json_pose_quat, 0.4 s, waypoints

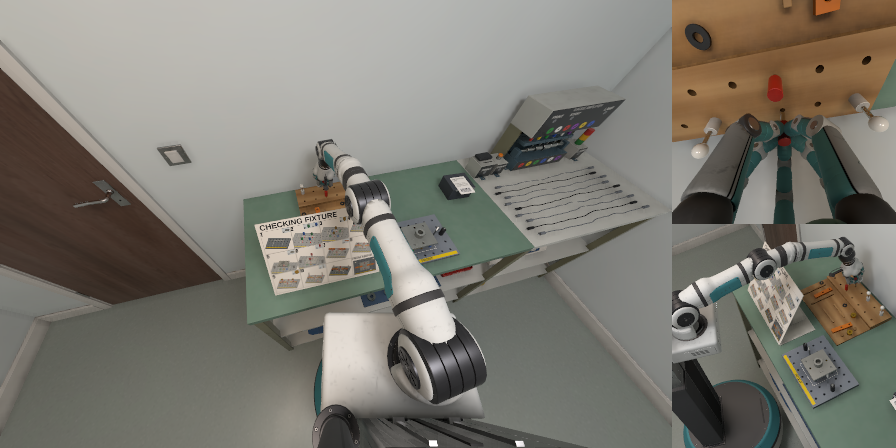R 842 251 77, 28 9 -96, 71 65 27, 10, tips 0 -13 145, 12 -4 144, 8 10 145, -7 11 145, -12 -4 145. Base. Camera 18 189 860, 59 0 -81, 0 -100 0
{"arm": {"position": [0.842, 0.251, 0.077], "rotation": [0.109, 0.409, 0.901, 0.100], "gripper": 0.010, "thumb": [0.000, -0.013, 0.145], "index": [0.012, -0.004, 0.144], "middle": [0.008, 0.010, 0.145], "ring": [-0.007, 0.011, 0.145], "little": [-0.012, -0.004, 0.145]}, "base": [0.000, 0.000, 0.000]}

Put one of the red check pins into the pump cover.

{"arm": {"position": [0.802, 0.189, 0.104], "rotation": [0.077, 0.549, 0.827, 0.087], "gripper": 0.007, "thumb": [0.000, 0.007, 0.132], "index": [-0.013, 0.004, 0.125], "middle": [-0.009, -0.012, 0.125], "ring": [0.009, -0.012, 0.125], "little": [0.014, 0.004, 0.125]}}
